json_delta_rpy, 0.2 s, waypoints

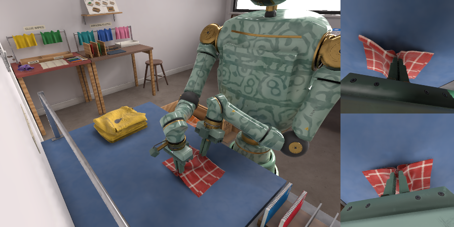R 481 -56 811, -10 0 -99, -4 -100 1, 10. L 350 -52 811, 33 -3 -94, 3 100 -2, 2. Base. Camera 869 353 1376, -57 -66 -50, -74 67 -4

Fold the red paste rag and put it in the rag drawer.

{"right": {"position": {"x": 0.0, "y": 0.0, "z": -0.2}, "rotation": {"roll": 0.0, "pitch": 0.1, "yaw": 0.0}, "grip": 0.04}, "left": {"position": {"x": 0.4, "y": -1.0, "z": 0.6}, "grip": 0.00}}
